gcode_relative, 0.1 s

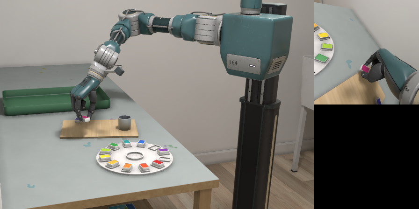R 512 -364 87, 0 -1 -100, 99 -13 0, 10, tips 15 28 124, 16 61 126, 6 44 69, -10 41 61, -21 40 56. Base. Camera 1490 767 601, -74 -61 -30, -64 77 3

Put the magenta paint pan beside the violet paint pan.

G91 G1 X-4.5 Y26.3 Z0.2 A-0.2 B0.0 C3.1 S0.0
